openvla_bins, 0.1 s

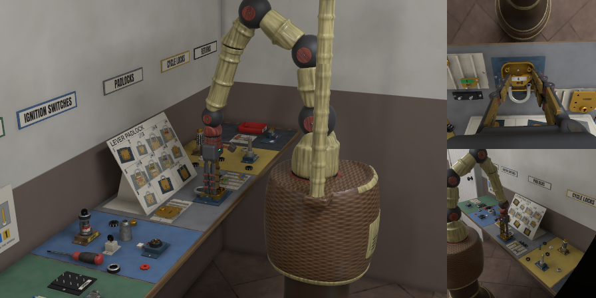R -38 142 2109, 1 94 33, -37 31 -88, 51. Base. Camera 892, 0 -94 -34

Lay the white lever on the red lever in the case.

128 128 128 128 128 128 125 128 128 128
